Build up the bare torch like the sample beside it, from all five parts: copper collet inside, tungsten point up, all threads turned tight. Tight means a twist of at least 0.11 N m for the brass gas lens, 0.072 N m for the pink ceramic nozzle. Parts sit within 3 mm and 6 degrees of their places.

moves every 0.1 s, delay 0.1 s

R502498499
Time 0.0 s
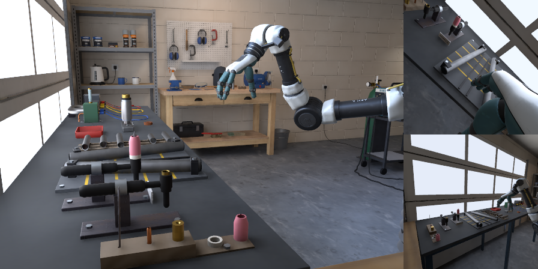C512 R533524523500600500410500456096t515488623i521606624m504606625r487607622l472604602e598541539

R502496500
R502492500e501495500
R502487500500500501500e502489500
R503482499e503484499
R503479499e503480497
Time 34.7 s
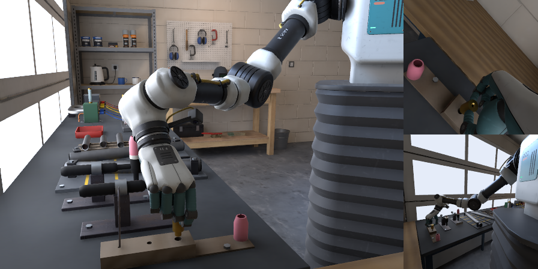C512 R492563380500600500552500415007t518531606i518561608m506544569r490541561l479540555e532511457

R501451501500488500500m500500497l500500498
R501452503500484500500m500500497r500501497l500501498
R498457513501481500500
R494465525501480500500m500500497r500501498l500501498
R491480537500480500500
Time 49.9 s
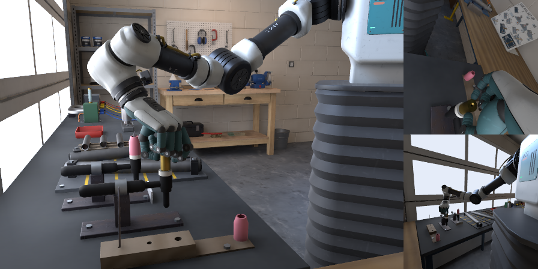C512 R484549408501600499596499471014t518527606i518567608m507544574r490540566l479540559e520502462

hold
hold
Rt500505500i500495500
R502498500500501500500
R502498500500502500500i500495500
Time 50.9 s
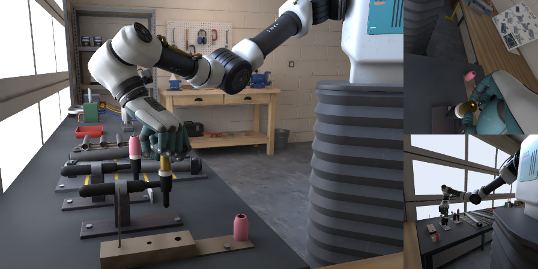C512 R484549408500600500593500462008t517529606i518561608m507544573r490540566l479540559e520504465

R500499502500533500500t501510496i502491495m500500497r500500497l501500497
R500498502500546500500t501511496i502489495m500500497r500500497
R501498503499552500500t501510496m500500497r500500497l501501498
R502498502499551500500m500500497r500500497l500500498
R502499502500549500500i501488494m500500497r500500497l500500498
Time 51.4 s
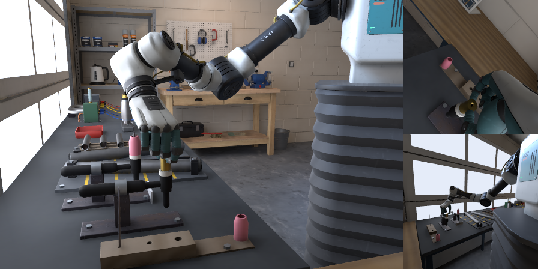C512 R483549409500600500542500409006t516531606i519561608m507544568r490540561l479540555e518509493

R502499502500549500500
R502499502500548500500t503509495m500500497r500501497l500501498
R502499501500548500500
R503499501500548500500
R503499501500552501500m500501498r500501499l500501499
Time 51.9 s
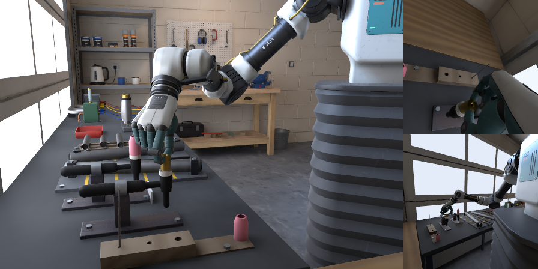C512 R483549409501600500468501405006t517531606i518561608m507544564r490540557l478541552e523514503

R503499501500554501500
R503499501500556501500
R503499500501555500500r500501499l500500499
R503499500501555500500
R503499500501556500500
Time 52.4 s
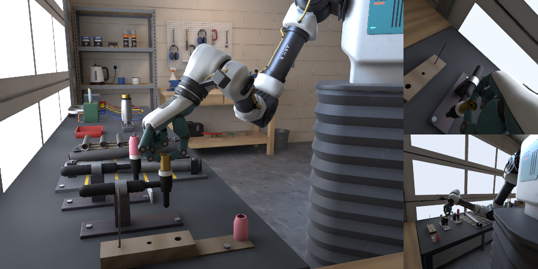C512 R483549410501600499404500471007t518531606i518561608m507545563r490542556l478542551e543529486

R503499500501556500500r499501500
R503499499501556499500
R503499498501555499500
R503499498501549500500
R502498499502529500500
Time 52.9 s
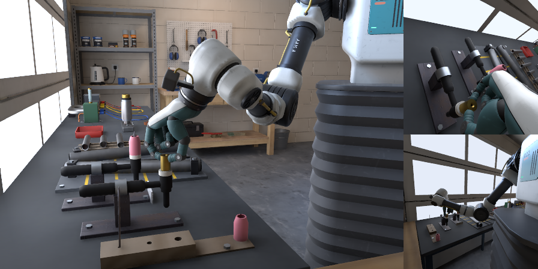C512 R484549410500600499422501563007t518531606i518561608m507545563r490543556l478542551e550525459

hold
hold
R501498501500500500500
hold
hold
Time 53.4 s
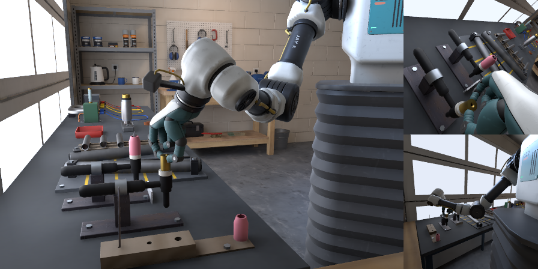C512 R485549410500600500434500575007t518531606i518561608m507545563r490543556l478542551e549521453

hold
hold
R501498501500500500500
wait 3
R501498500500498500500t500506497i501493496
R501498500500492499500t500501500i500499500
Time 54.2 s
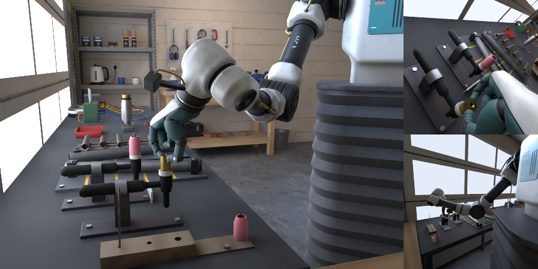C512 R485549410500600500434500575007t518531606i518561608m507545563r490543556l478542551e549521453

R500499500500474499500t500498500i500502500
R499499500500455500500t500495502i500504500
R500499501500445500500t500495500i500504499
R500498502500443500500
R500497501500443501500t499500499i499502500m500499504r500499502l501499503
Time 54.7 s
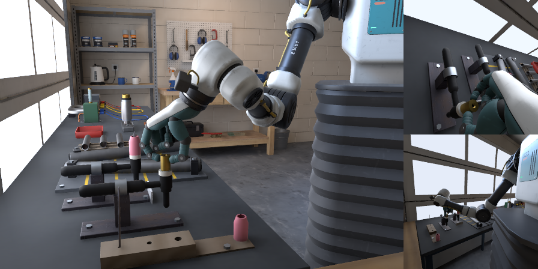C512 R484549410501600500405501530013t518527608i518565608m507545563r490543556l478542551e551528465

R500498500499443501500m500499506r500498506
R501498499499443500500i500501500m500500506l501498506
R501498498499442500500m500500506
R501498498499443499500m500500505r500500502l500500503
R501498498499445499500m500499504r500500502l500500502
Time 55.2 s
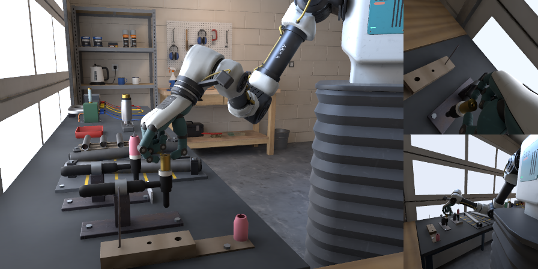C512 R483549410500600501424500435014t517527607i517567608m507544570r490541562l479539556e537526494

R501498498499448499500r500500502
R501498498499452500500r500500502l500500502
R500498498499455500500r500500502l501500501
R500498499500455499500l501500501
R500498499500454499500
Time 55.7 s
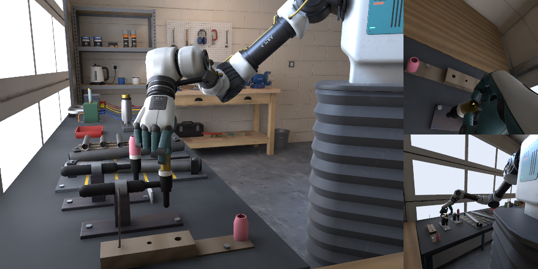C512 R483549409499600500512500401014t517527607i517567608m507543574r490541565l478539559e519510499

R502498498500452500500
R502498499500449500500
R503498499500447500500
R503498499500448500500
R504498499500459500500
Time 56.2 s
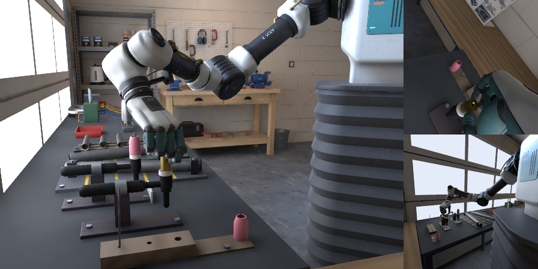C512 R483549409500600499584500446014t517527607i517567608m507543574r490541566l479539560e519505470

R503497500501478500500
hold
hold
hold
hold
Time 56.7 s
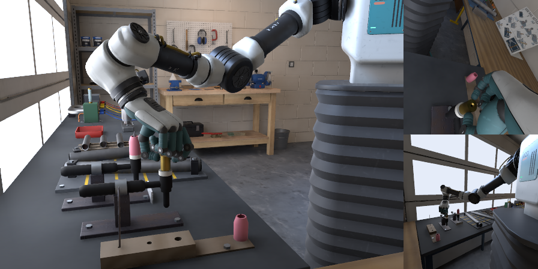C512 R484549408501600500596499471014t517527607i517567608m507543574r490541566l479539560e520502462

hold
hold
R502498500
hold
hold
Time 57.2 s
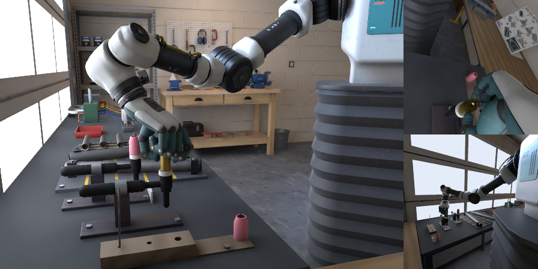C512 R484549408500600500596500471014t517527607i517567608m507543574r490541566l479539560e520502462

hold
Rt500505500i500495500
R502498501500501500500
R502498501499502500500i500495500
R502498501499503500500t500498500i500495500
R502498501500503500500i500495500
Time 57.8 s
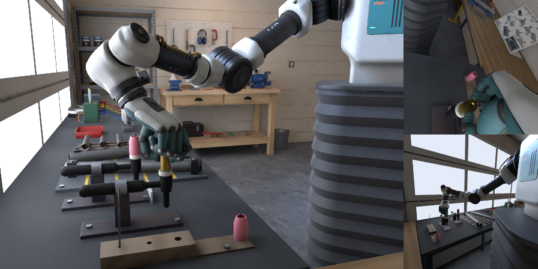C512 R484549408501600500595499469008t517530607i518562608m507543574r490541566l479539560e520502463

R502498501500505500500t501502498i501497498
R501499501500510501500t501508496i501494496m500500497r500500497l500500497
R500499501500518501500t502512495i502492495
R500498502500533500500t501509496m500500497r500500497l501500497
R500498502500546500500t501511496i502489495m500500497r500500497l501501498
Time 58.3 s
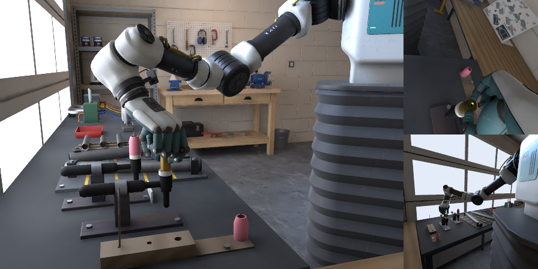C512 R483549408500600500587500450007t517531606i518561607m507543571r490540563l479539557e519505468

R501498502500551500500m500500497l501501498
R502498502499550500500m500500497r500500497l500500498
R502499502499549500500t502510495m500500497l500500498
R502499501499549500500m500500497r500501497l500500498
R502499501500549500500
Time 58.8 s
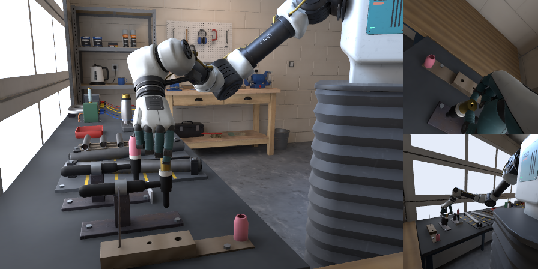C512 R483549409500600500508500400006t516531607i518561608m507543566r490541559l479540553e519511501

R503499501500547500500m500501497r500501498l500501498
R503499501500549500500
R503499501500552500500
R503499501500554500500t503510495m500501499r500501499l500501499
R503499501501556501500
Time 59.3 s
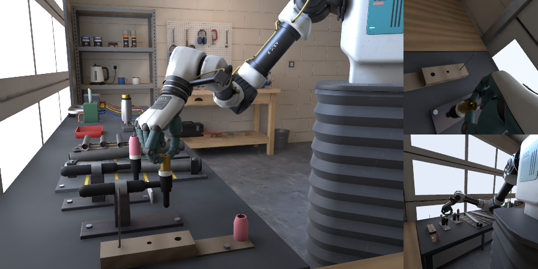C512 R483549410501600499428500430007t516532607i518561608m507545563r490542557l478541551e535524496

R503499500501555501500
R504499500501556500500
R504499499501556500500
R504499499501555500500
R504499499501555500500
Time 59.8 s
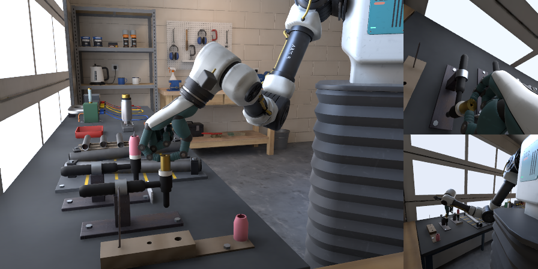C512 R484549411500600499401500510007t517531607i518561608m507545563r490542556l478542551e549530474

R504499498501555499500
R504498498501549499500
R503498498501530500500
hold
hold
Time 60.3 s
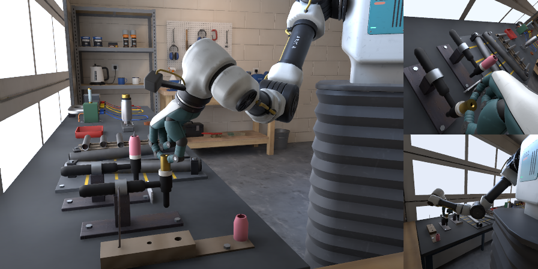C512 R485549410499600499434500575007t517532607i518561608m507545563r490542556l478542551e549521454

R502498499500497499500t502509496i502489494r500501499
R501498499500492499500t501504498i501495498r500501500
R501499499500476500500t500499500i500501500r500499500
R500499499500460500500t500497500i500503500r500499500
R500499500501450500500t499495500i499504499
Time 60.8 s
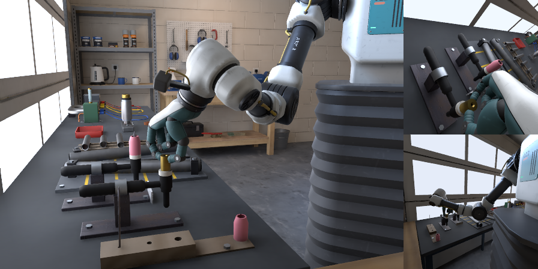C512 R484549410500600499414501551009t517530607i518563609m507545563r490542556l478542551e551525460

R499498501500448500500t499495500
R499498501500448501500t500498500i500502500
R500497501500449501500i500502500m500499504r500500503l500499501
R500498500500449500500i500501500m500499506r500499503l501498505
R500498499499448500500m500500506r500499507l500499504
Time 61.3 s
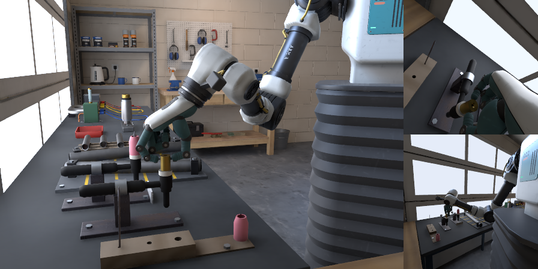C512 R483549410500600501407500464014t517526607i517567608m507544566r490542558l478541552e544529484

R500498499499448500500m499500506l501498504
R501498499499449499500m499499505l501498503
R501498498500450499500m500499504r500500502l501499503
R500498498500451499500r500500502
R500499498499452499500
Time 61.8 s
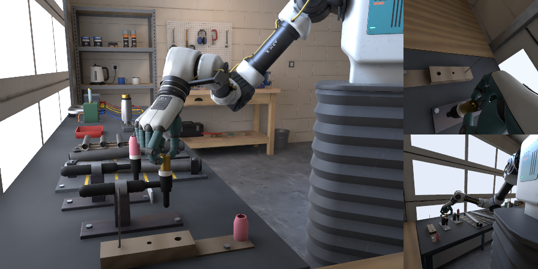C512 R483549409500600501472501404014t517526607i517567608m506543573r490541564l479539558e525516502

R500498498499453499500m500500501r500500502l500500501
R500498498499453500500l500500501
R501497499500452500500l500500501
R502498499500450500500
R502498499500449500500
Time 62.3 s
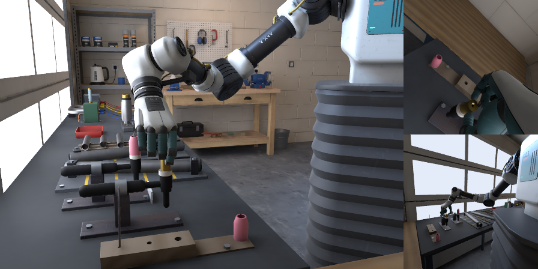C512 R483549409500600500553501415014t517526607i517567608m506543574r490541566l479539559e518509489

R503498499500448500500
R503498499500448500500
R503498500500461500500
R503497500501480500500
hold
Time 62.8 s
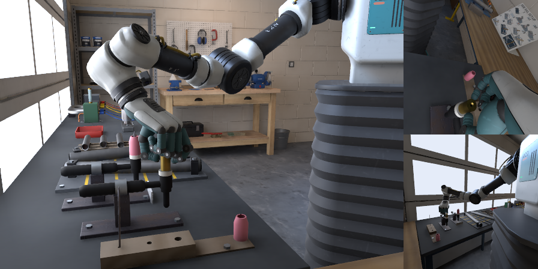C512 R484549408501600499595499470014t517526607i517567608m506543574r490541566l479539559e520503464

hold
hold
hold
Rt500501500i500499500
Rt501505500i501495500
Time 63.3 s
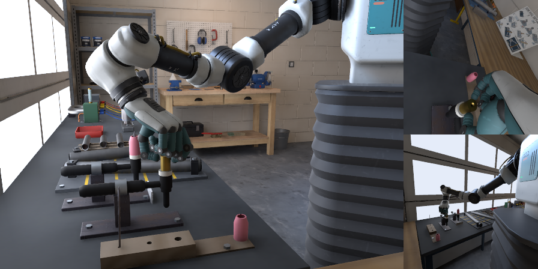C512 R484549408500600500596500471014t517527607i517567608m506543574r490541566l479539559e520502461

R502498501500501500500
R502498502500502500500i500495500
R502498502500503500500t500498500i500495500
R502498501500504500500i500497500
R502498501499505500500t501503498i501497498m500500499r500500499
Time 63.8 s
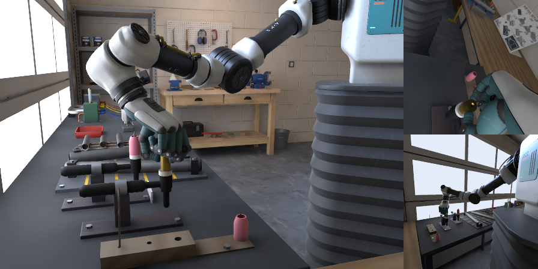C512 R484549408501600500595500468009t517528607i518561608m506543574r490541566l479539559e520503463

R501498501499510501500t501509496i501494496m500500497r500500497l500500498
R500499501500518501500t501511495i502491494l501500497
R500499501500531500500t501509496i502491495m500500497r500500497
R500498502500542500500t501510496i502489495m500500497r499500497l501501497
R501498502500548500500m500500497
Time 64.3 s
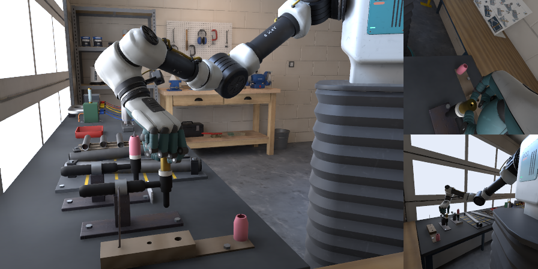C512 R483549408500600500579500438006t517531606i519561607m506543571r491541563l479539556e519506473

R501499502500550500500m500500497r500500497l500500498
R502499502499549500500m500500497l500500498
R502499502499548500500m500500497r500501497l500500498
R502499501500547500500
R502499501500547500500m500500497r500501497l500501498
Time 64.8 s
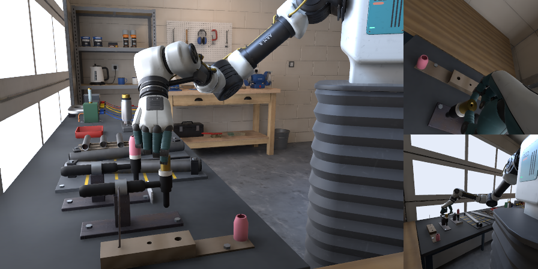C512 R483549409500600500505500400006t517531607i518561608m506543566r490541559l479540553e519510500

R503499501500548500500
R503499501500549500500
R503499500500550501500m500502499r499501499l500501499
R503499500501550501500
R503499500501550500500
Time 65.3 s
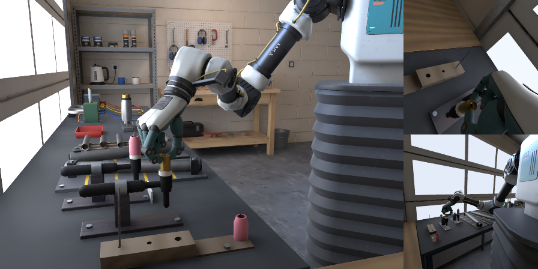C512 R483549410500600499423500437007t517531607i518561608m506545563r490542556l478541551e537526494

R503499500501550500500
R503499500501550500500
R503499500501550500500
R504499499502550500500
R504499499502550500500
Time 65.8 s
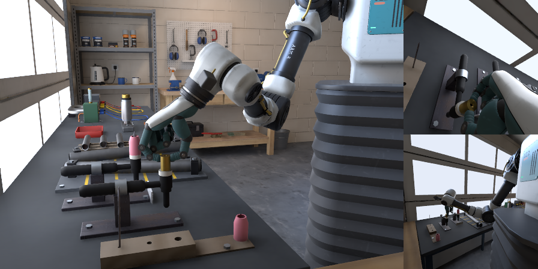C512 R484549411500600499402500520007t517531607i518561608m506545563r490542556l478541551e550529469

R504499498501549499500
R504499498501548499500
R503498499501534499500
R502498499501515500500
hold
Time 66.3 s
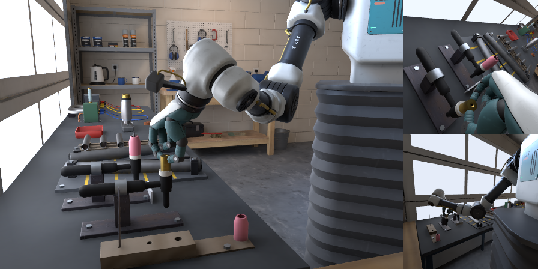C512 R485549410500600499433500574007t517531607i518561608m506545563r490542556l478541551e549521454

hold
R502498499500498499500t502508496i502490495
R501499499500493499500t501503498i501496498
R501499500500476500500t500499500i500501500
R500499500500458500500t500497500i500503500
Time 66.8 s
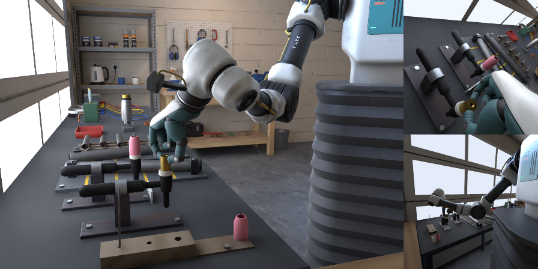C512 R485549410500600499424500565008t517531607i518562608m506545563r490542556l478541551e550523456

R499499501500448500500t499494502i499504500
R499498500500447500500t499495500
R499498500500448501500t500498500i500503500m500499502r500499501l500499501
R500498500500447501500m500499505r501497503
R500498500500448500500t501501499m500500506r500498506l500499504
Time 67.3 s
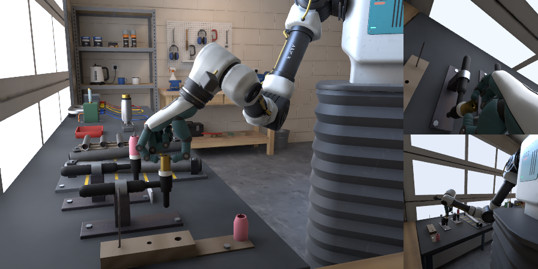C512 R483549410500600500402500478015t517526607i517567608m506544565r490541557l478541551e547530480

R500498499499447500500m500500506l501499504
R500498499499447500500m500500506r500500503l501499506
R501498499500448499500m500499505r500500502
R501498499500449499500r500500502l501500504
R501498498499451499500r500500502
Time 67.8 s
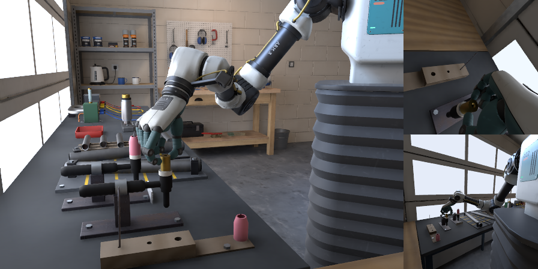C512 R483549409500600501451501413014t517527606i518567608m506544573r490540563l479539558e531522499

R501499499499453499500r500500502l500500501
R500498498499454500500r500500502
R500498499500454500500
R501498499500453500500
R502498499500459499500
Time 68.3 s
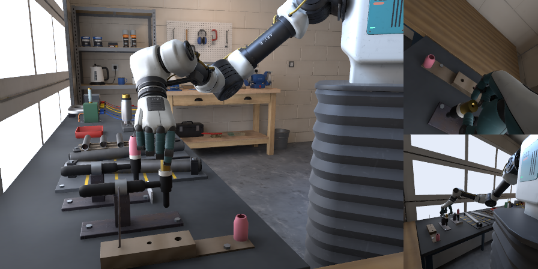C512 R483549409500600500540500408014t517527606i518567608m506544574r490540566l478539559e518510493

R502498499499476499500
R502498500
R502498501500499500500
hold
hold
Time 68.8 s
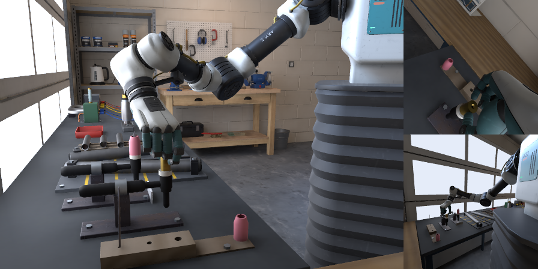C512 R484549409501600499559499419014t517527606i518567608m506544574r490540566l478539559e518509487

hold
hold
hold
R500499501
hold
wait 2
